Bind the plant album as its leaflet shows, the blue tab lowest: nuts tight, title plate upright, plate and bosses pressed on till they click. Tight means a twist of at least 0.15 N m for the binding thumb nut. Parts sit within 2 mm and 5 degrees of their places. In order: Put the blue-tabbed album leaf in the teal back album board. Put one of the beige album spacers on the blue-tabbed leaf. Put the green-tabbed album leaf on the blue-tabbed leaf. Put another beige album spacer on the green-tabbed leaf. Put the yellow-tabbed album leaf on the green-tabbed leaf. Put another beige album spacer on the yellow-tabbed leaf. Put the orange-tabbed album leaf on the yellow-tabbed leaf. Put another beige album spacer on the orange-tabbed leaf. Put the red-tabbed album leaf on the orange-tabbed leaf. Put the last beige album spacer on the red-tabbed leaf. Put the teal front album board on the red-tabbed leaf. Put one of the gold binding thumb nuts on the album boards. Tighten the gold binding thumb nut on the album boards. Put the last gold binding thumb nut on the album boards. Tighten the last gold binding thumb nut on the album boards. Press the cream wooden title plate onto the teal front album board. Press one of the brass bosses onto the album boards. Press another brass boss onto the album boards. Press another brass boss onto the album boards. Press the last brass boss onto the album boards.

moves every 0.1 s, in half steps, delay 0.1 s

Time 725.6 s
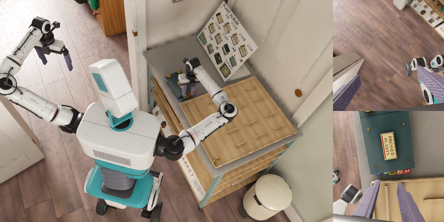C559 R548852490500600501599500515039e588792423 L376795493500600500597500475128e349742424

R537502399496540501500
R535500399496540501500
R535500399498540500500
R535502401498540500500
R537502401498540502500
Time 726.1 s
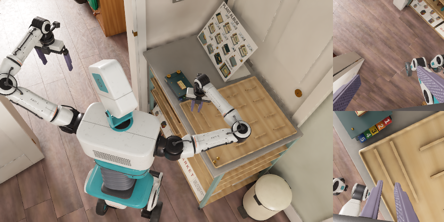C559 R558852463501600501597500477026e598793396 L376795493500600500597500474128e349742424

R537502401498540502500
R535502401498540500500
R535500401496540501500
R535500401496538501500
R535502401498538500500
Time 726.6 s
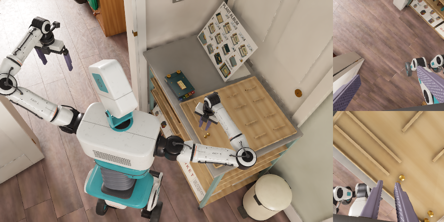C559 R568852436500600501582501443026e596795363 L376795493500600500597500475128e349742424

R535502401498540500500
R535502401498540500500e440514386
R536506403498538500500e433518395
R534514408498536500500e427516408
R530520417498534500500
